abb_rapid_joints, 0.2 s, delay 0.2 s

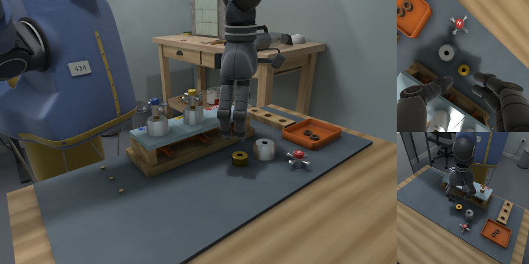R joints 134 22 -128 108 -61 33 -113, 725 -94 923, -1 -1 -100, 23 -97 1, 42, tips 0 -33 176, 15 32 178, -15 32 178. Torso joints 467. Camera 941 -592 1165, -48 76 -43, 85 52 -3
MoveAbsJ [134.2,22.3,-128.0,107.7,-60.8,33.0,-113.2], vmax, fine, tool0;
g_MoveTo 42.1;
Set_thumb [0.0,-32.8,176.2];
Set_index [15.2,31.8,177.9];
Set_middle [-15.2,31.8,177.9];
Set_torso [466.6];

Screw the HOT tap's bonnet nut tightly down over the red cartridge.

MoveAbsJ [130.3,22.1,-128.1,107.7,-59.6,28.8,-121.5], vmax, fine, tool0;
g_MoveTo 41.9;
Set_thumb [0.0,-32.9,176.1];
Set_index [15.2,31.7,178.0];
Set_middle [-15.2,32.0,177.8];
